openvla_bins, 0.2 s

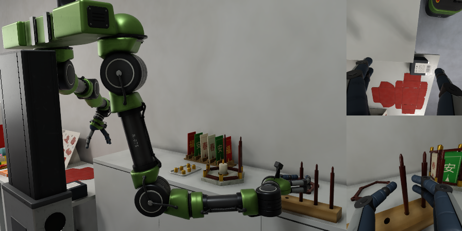R 441 222 1137, 87 -10 49, 49 10 -86, 31, tips 0 -24 145, 12 24 147, -12 24 147. L -448 169 1951, 3 99 14, -71 12 -70, 126, tips 0 75 145, 12 -74 147, -12 -74 147. Base. Camera 509, -3 -99 -14

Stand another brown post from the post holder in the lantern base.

128 128 128 128 128 128 44 128 130 128 128 126 128 128 126 128 128 128 128 128 128 128 255 128 128 128 128 128 128 128 128 128 128 128 128
